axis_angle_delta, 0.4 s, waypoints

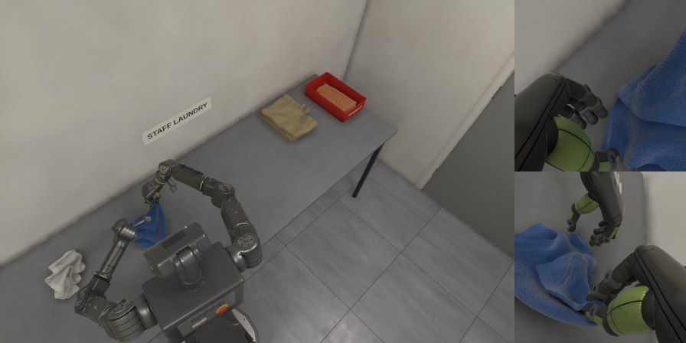R 590 -45 122, 0 1 -100, 3 100 1, 0, tips 16 38 125, 21 52 126, 5 52 126, -13 47 122, -28 49 109. L 551 116 43, 2 0 -100, -99 -12 -2, 38, tips 15 -20 125, 21 -73 125, 4 -73 126, -13 -74 122, -28 -76 109. Base. Camera -368 79 1599, 47 -35 -81, -54 -84 5

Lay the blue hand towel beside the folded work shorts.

right position: 0.0 0.0 0.0; thumb: 0.3 3.5 -1.7; index: -0.2 -2.2 -1.0; middle: 0.0 -1.0 -0.6
left position: 0.3 0.0 -2.4; rotation: 0.11 0.36 -0.93 1.4; thumb: 0.0 0.0 0.0; index: 0.0 0.0 0.0; middle: 0.0 0.0 0.0; ring: 0.0 0.0 0.0; little: 0.0 0.1 0.0
